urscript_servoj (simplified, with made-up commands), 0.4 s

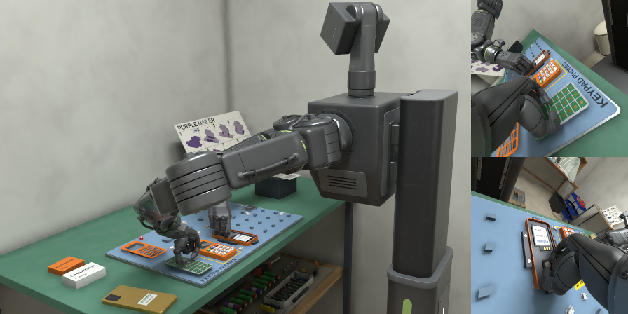R joints 77 10 -100 79 115 -62 -78, 411 84 11, 4 1 -100, -72 69 -3, 8, tips 15 24 90, 15 52 90, 5 37 55, -9 35 49, -18 34 44. L joints 81 81 -106 112 117 -51 -75, 374 289 25, 0 0 -100, -4 100 0, 9, tips 15 -24 91, 15 -55 92, 5 -36 62, -8 -34 55, -18 -33 50. Torso joints 729. Base. Camera -353 1107 545, 56 -80 -23, -82 -57 -3
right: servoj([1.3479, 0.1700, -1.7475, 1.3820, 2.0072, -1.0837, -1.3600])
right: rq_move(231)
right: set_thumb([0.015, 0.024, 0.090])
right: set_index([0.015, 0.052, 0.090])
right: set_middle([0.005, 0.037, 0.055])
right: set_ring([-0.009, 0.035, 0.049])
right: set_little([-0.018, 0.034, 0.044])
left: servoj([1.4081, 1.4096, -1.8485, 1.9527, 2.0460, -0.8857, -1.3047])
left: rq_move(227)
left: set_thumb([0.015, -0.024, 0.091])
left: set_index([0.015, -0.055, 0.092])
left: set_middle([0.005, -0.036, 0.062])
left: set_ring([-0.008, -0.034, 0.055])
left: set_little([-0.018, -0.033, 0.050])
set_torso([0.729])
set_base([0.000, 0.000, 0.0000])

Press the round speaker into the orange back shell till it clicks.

right: servoj([1.3454, 0.1736, -1.7436, 1.3800, 2.0275, -1.0934, -1.3729])
right: rq_move(255)
right: set_thumb([0.015, 0.028, 0.088])
right: set_index([0.016, 0.048, 0.090])
right: set_middle([0.005, 0.037, 0.056])
right: set_little([-0.018, 0.034, 0.045])
left: servoj([1.4115, 1.4108, -1.8464, 1.9534, 2.0471, -0.8906, -1.3024])
left: set_thumb([0.015, -0.025, 0.090])
left: set_ring([-0.008, -0.034, 0.056])
set_torso([0.728])
set_base([0.000, 0.000, 0.0003])
